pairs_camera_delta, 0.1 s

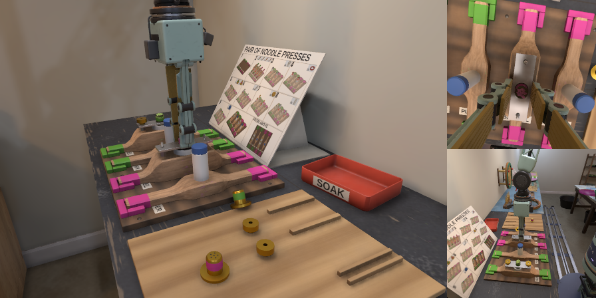R -91 -34 726, 4 93 37, 43 32 -84, 35. Camera 329, -3 -93 -37

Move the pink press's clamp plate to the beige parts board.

position x=-1 y=-20 z=-9 rotation rx=+0.1 ry=+0.0 rz=-0.1 grip=-10
